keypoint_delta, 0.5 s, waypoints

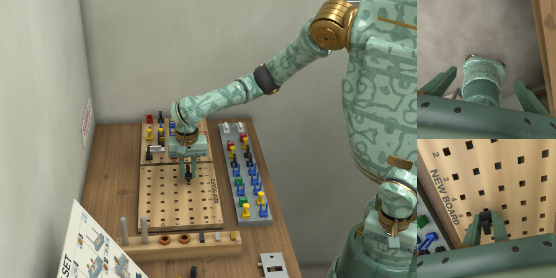R -60 913 1303, 1 100 0, -100 1 -9, 21. L 401 874 891, 0 100 0, -85 0 52, 110. Base. Camera 1774, 0 52 85, 100 0 0

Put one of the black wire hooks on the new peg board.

R501505500478500498519500502 L500500500 B500500500
